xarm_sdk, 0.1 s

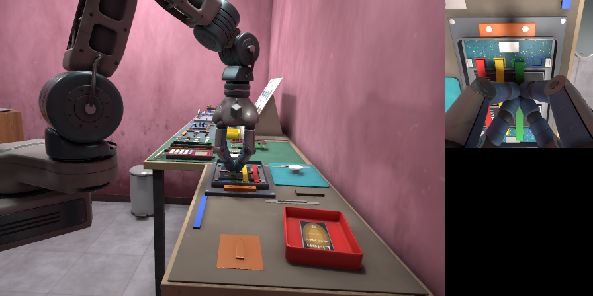R 462 -178 49, 0 0 -100, -2 100 0, 4, tips 0 -11 157, 13 0 157, 0 13 158, -11 0 158. Base. Camera -26 -689 240, 64 74 -21, 76 -65 3
arm.set_servo_cartesian([461.7, -178.3, 48.5, 180.0, 0.0, -178.9])
arm.set_gripper_position(24)
arm.move_thumb(0.0, -10.5, 157.5)
arm.move_index(13.0, 0.0, 157.0)
arm.move_middle(0.0, 13.0, 157.6)
arm.move_ring(-10.5, 0.0, 157.7)
base.move(0.0, 0.0, 0.0)

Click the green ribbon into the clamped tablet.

arm.set_gripper_position(0)
arm.move_thumb(0.0, -5.9, 155.5)
arm.move_index(6.3, 0.0, 153.8)
arm.move_middle(0.0, 7.0, 154.6)
arm.move_ring(-3.4, 0.0, 153.7)
